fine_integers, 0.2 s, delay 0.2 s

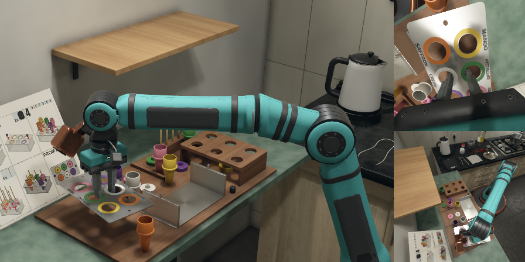R 517 596 1006, -1 0 -100, -11 99 0, 31. Camera -778 1282 1885, 72 -54 -43, -58 -81 4
51676,59567,100617,1651,-31318,38,3084

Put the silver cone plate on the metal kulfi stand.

49716,51481,105934,-8170,-30356,61,2108
